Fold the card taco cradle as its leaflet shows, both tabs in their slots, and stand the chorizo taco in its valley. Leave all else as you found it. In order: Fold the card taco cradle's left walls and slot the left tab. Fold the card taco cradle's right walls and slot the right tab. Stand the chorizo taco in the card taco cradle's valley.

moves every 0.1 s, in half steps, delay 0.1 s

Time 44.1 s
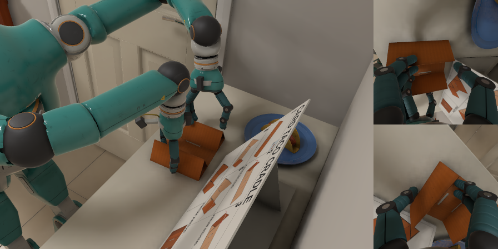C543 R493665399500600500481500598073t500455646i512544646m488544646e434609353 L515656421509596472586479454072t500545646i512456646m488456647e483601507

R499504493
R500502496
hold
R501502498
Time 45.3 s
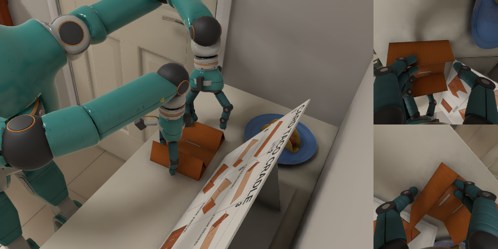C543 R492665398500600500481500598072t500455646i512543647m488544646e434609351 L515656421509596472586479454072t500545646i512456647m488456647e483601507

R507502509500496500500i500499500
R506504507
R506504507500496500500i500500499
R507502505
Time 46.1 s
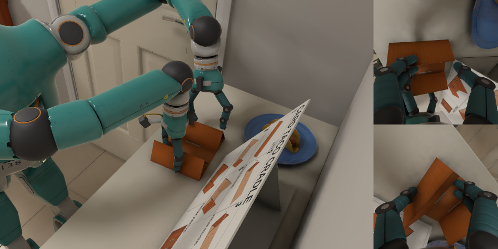C543 R494666401499600500477500597074t500453645i512544646m488544646e435610357 L515656421509596472586479454072t500545646i512456647m488456647e483601507

hold
Rt500503500
R502502501500498500500
R504502502500496500500
R505502504502494501500t500504500
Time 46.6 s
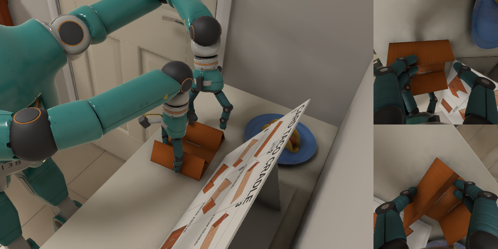C543 R494666401500600500477500597074t500454645i512544646m488544646e435610357 L515656421509596472586479454072t500545646i512456647m488456647e483601507

R505502504502492501500
hold
hold
R505502504500500500500i500500501
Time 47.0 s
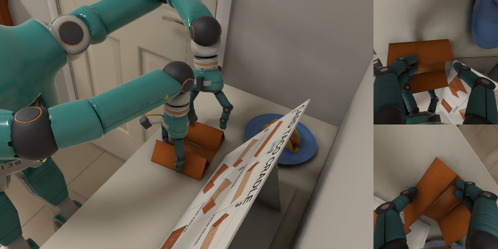C543 R495666401499600500473500596074t500454645i512544646m488544646e435610358 L515656421509596472586479454072t500545646i512456646m488457647e483601507

R505502504500504500500t500505500
Lm500500499
Lm500499500
Ri500500499
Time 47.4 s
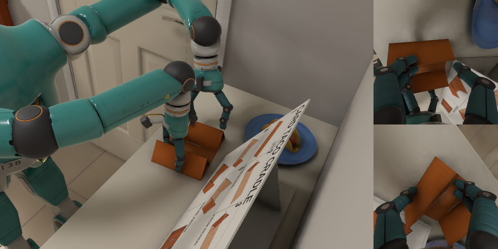C543 R495666401499600500476500597073t500454645i512544647m488544646e435610359 L515656421509596472586479454072t500545646i512456647m488456646e483601507

Rt500506499
hold
R501502503502506501500t500506500 Li500497501
R497500501502512501500
R497494503
R499488502 L499508497
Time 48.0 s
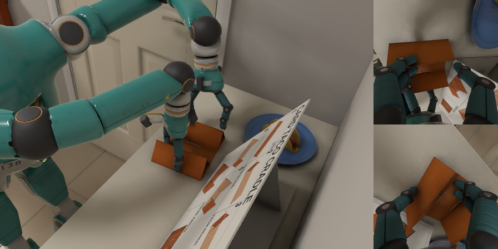C543 R495666401499600500481500598071t500456645i512544646m488544646e435610358 L515656421509596472586479454072t500545646i512455647m488456646e483601507

R502480501500500500500 L499498497
R502468501t500502500 L499482497498498499500
R499444497t500499500e498462506 L499466497499484502500i500498500
R496424494t500497500 L499460502503470503500i500502499
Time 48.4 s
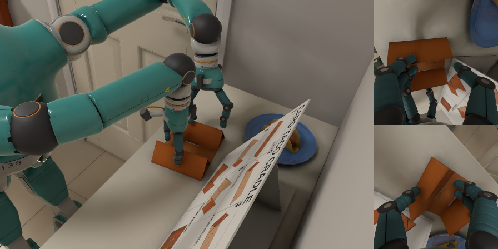C543 R495660401499600500481500598068t500459645i512544646m488544646e435608359 L515654421509596472587479456073t500545646i512453647m488456647e483601507

R487422478t500496500 L501462507506466507500
R473436459 L505468515505464509500
R464456440 L508482523505464509500i500501500
R457472431e480486406 L508496529506466507500
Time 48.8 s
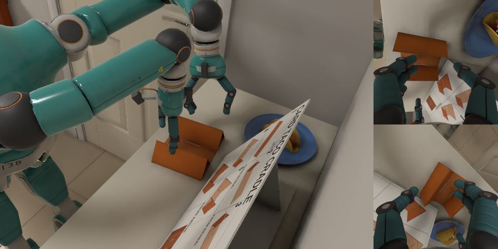C543 R491644395500600500481500598072t500456645i512544646m488544646e433598353 L516646423511597478597485480072t500545646i512455647m488456647e484601505

R455484430e476486410 L507504526506466507500
R459490436 L505504519506468507500
R466494450 L503502510502480505500
R478494463 L501502503
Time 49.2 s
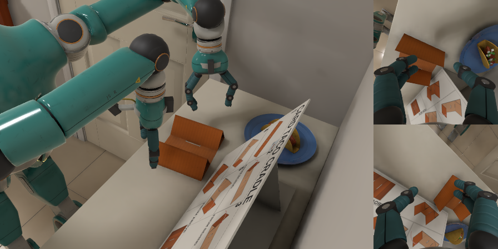C543 R481641380500600500481500598072t500455645i512544646m488544646e428596333 L517646428510598485599490503072t500545646i512456647m488456647e483600506

R489496480
hold
hold
hold
